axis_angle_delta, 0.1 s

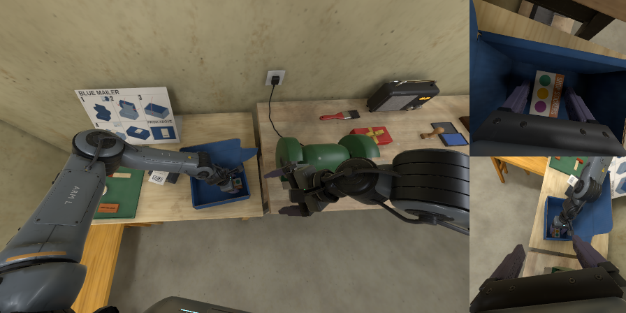R 340 -91 369, 1 52 -85, 80 51 32, 94. L 439 49 23, 14 -36 -92, -93 -36 0, 69. Base. Camera 219 10 831, 41 7 -91, 16 -99 0

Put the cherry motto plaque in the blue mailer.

left position: 0.0 0.0 1.1
base: 0.0 0.0 0.0
